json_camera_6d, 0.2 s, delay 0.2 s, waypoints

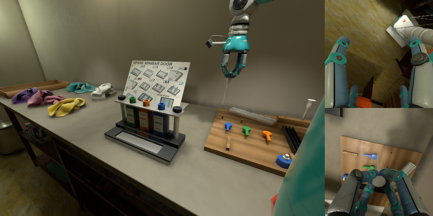R 255 -127 482, 0 92 40, 89 -19 42, 9, tips 0 -11 122, 10 0 123, 0 12 123, -12 0 123. L -403 -55 -153, 0 92 39, 70 -28 66, 126, tips 0 73 123, 73 0 123, 0 -73 123, -73 0 123. Base. Head -46 23. Camera 1110, 0 -92 -39
{"right": {"position": [0.255, -0.127, 0.482], "rotation": [-0.461, -0.351, 0.815, 0.887, -0.185, 0.422], "gripper": 0.009, "thumb": [0.000, -0.011, 0.122], "index": [0.010, 0.000, 0.123], "middle": [0.000, 0.012, 0.123], "ring": [-0.012, 0.000, 0.123]}, "left": {"position": [-0.403, -0.055, -0.153], "rotation": [-0.714, -0.273, 0.644, 0.700, -0.281, 0.657], "gripper": 0.126, "thumb": [0.000, 0.073, 0.123], "index": [0.073, 0.000, 0.123], "middle": [0.000, -0.073, 0.123], "ring": [-0.073, 0.000, 0.123]}, "base": [0.000, 0.000, 0.000], "head": [-0.797, 0.404]}

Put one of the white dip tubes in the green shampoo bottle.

{"right": {"position": [0.147, -0.144, 0.468], "rotation": [-0.489, -0.342, 0.803, 0.872, -0.193, 0.449], "gripper": 0.000, "thumb": [0.000, -0.003, 0.119], "index": [-0.003, 0.000, 0.116], "middle": [0.000, -0.002, 0.116], "ring": [0.002, 0.000, 0.116]}, "left": {"position": [-0.403, -0.055, -0.154], "rotation": [-0.715, -0.274, 0.643, 0.699, -0.281, 0.658], "gripper": 0.126, "thumb": [0.000, 0.073, 0.123], "index": [0.073, 0.000, 0.123], "middle": [0.000, -0.073, 0.123], "ring": [-0.073, 0.000, 0.123]}, "base": [0.000, 0.000, -0.001], "head": [-0.794, 0.403]}
